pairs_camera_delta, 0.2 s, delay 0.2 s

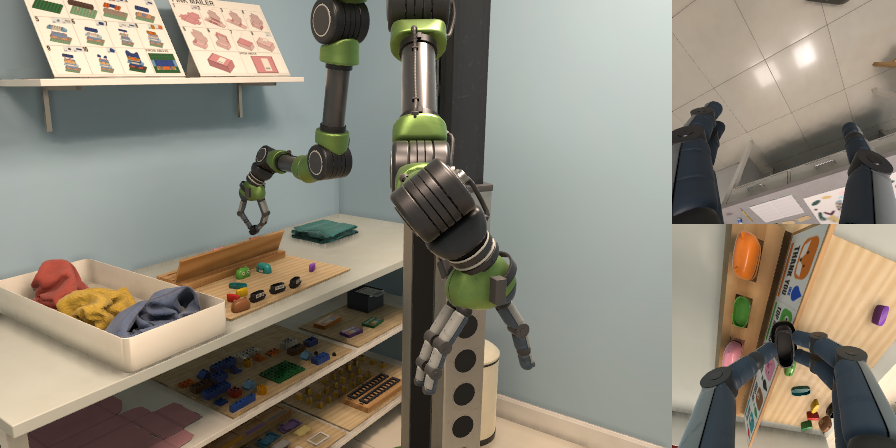R -278 3 2077, 3 98 22, 97 3 -25, 15, tips 0 -16 145, 12 17 146, -12 17 146. L 180 184 780, 1 97 23, 94 -9 33, 126, tips 0 75 145, 12 -74 147, -12 -74 147. Base. Camera 632, -1 -97 -23

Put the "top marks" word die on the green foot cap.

R: position x=-65 y=+38 z=+51 rotation rx=+0.4 ry=+21.9 rz=+5.3 grip=-15 thumb thumb_x=+0 thumb_y=+10 thumb_z=-4 index index_x=+0 index_y=-8 index_z=-3 middle middle_x=+0 middle_y=-8 middle_z=-3 | L: position x=+0 y=-1 z=+0 rotation rx=-0.1 ry=+0.0 rz=+0.0 | base forward=+0 left=+0 turn_left=+0.0
